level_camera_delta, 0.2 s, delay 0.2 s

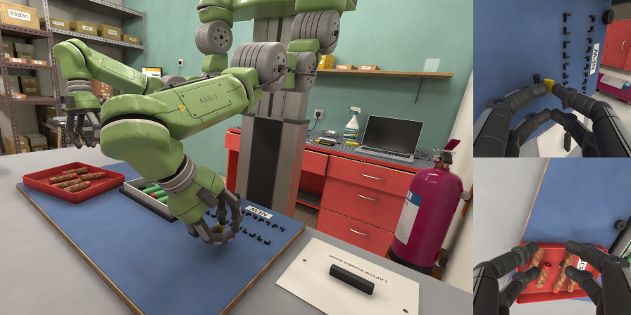R -427 202 714, 18 97 -13, 96 -21 -20, 32, tips 19 -24 146, 18 24 147, -18 24 146, -18 -24 146. L 1 260 406, 49 77 40, 52 -63 58, 3, tips 18 7 147, 18 -12 146, -18 -7 146, -18 6 146. Base. Camera 314, 2 28 96, 100 -9 0

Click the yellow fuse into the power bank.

R500500500500500500499i500500500m500500500r500500500 L500501500503500498497t500496498i500508497m500506498r500494497 B500500500
